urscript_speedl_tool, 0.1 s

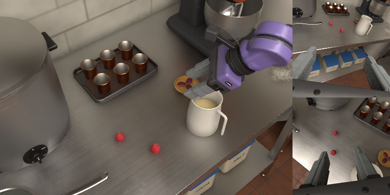R 93 550 507, -65 73 21, 17 -12 98, 49. L 36 581 36, -10 38 92, 99 -8 15, 94. Camera 825, -2 76 65, 100 3 0

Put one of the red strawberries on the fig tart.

speedl(in_tool([-0.074, -0.067, 0.195, -0.07, -0.43, 0.37]), a=5) # right
rq_move(123) # right
speedl(in_tool([0.000, 0.000, 0.000, 0.00, 0.00, 0.00]), a=5) # left
rq_move(0) # left
